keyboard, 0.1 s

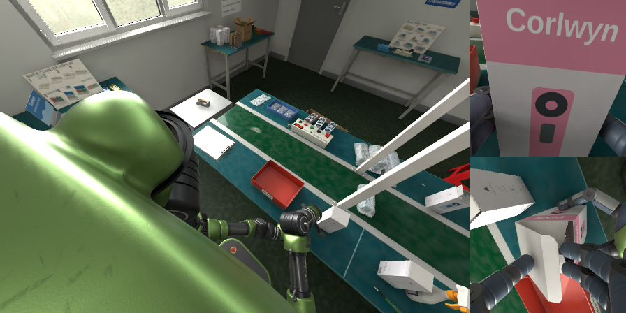R 334 744 187, 33 93 17, -83 37 -42, 26, tips 0 -22 145, 12 21 146, -12 21 147. L 346 879 192, 88 19 45, 45 -1 -89, 65, tips 0 41 145, 12 -41 147, -12 -42 147. Base. Camera 946, 0 82 57, 100 0 0

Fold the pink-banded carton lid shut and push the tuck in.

R> a3 f1 s2 k2 j3 L> x15
